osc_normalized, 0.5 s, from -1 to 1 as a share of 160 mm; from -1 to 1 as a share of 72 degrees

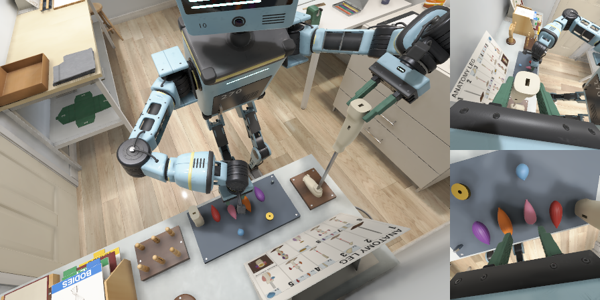R 471 -213 72, -8 -9 -99, -1 -100 9, 50. L 558 109 469, 0 -76 -65, -100 0 0, 44. Base. Camera 815 -303 907, -56 14 -82, 39 91 -11

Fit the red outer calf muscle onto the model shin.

[0.007, -0.500, -0.078, -0.009, 0.135, -0.005, 0.09, 0.000, 0.000, 0.000, 0.000, 0.000, 0.000, 0.38, 0.000, 0.000, 0.000]
